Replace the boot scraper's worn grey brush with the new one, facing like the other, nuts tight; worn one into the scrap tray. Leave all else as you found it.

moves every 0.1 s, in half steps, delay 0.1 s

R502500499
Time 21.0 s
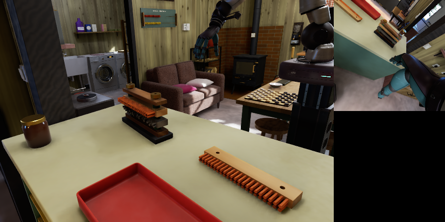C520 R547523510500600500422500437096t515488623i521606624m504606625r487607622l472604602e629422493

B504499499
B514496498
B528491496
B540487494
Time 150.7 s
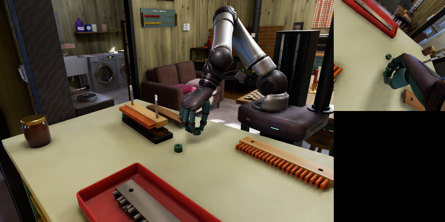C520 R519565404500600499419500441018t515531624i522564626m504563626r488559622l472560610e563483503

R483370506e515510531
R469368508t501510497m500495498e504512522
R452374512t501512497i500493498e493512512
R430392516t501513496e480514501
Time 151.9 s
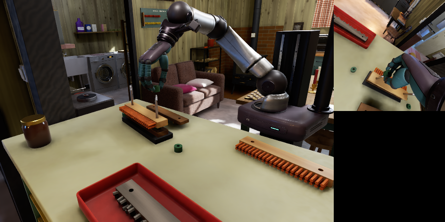C520 R487534411500600499419500441017t516531624i522564625m504563625r488559622l472560610e553492505

hold
hold
hold
hold
hold
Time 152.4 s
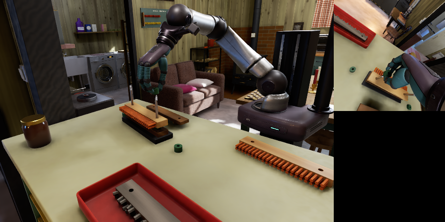C520 R487535411500600499419500441017t516531624i522564625m504563625r488559622l472560610e553492505

hold
R505498502
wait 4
R504500503
R504504503
R504506503
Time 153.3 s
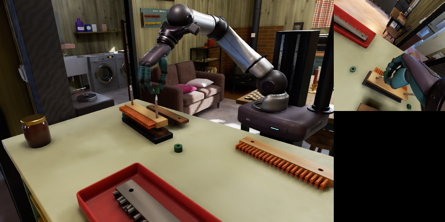C520 R487536411500600499419500441017t516531624i522564625m504563625r488559622l472560610e553492506

R504508503
R503508501
R503506501
R503504501
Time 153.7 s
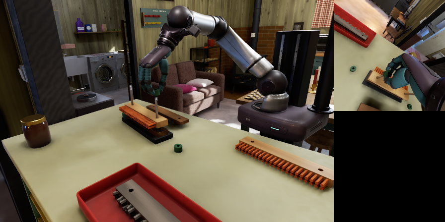C520 R487537411500600499419500441017t516531624i522564625m504563625r488559622l472560610e553492506

hold
hold
hold
R503502501
R500506500
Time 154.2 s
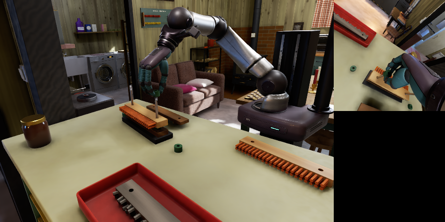C520 R487538411500600499419500441017t516531624i522564625m504563625r488559622l472560610e553493506

R500512500
R502516499
R503518501
R503518501t501512497m500494498
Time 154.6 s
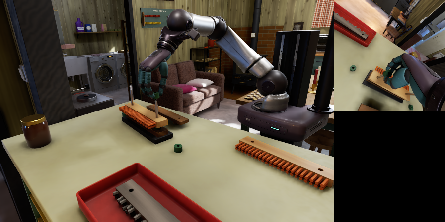C520 R487540411500600499419500441017t516531624i522564625m504563625r488559622l472560610e553493506

R504514503
hold
hold
hold
